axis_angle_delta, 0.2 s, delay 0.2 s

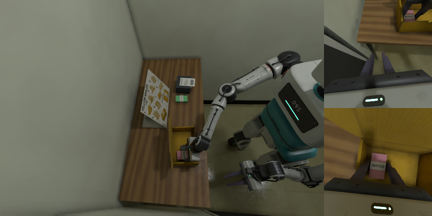R 624 21 20, 36 -5 -93, -14 -99 0, 66. L 418 208 68, 57 0 -82, 0 -100 0, 29. Base. Camera 686 261 1061, 2 -51 -86, -98 15 -11

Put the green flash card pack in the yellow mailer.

right position: 0.0 -0.2 5.3
left position: 0.0 0.0 0.0
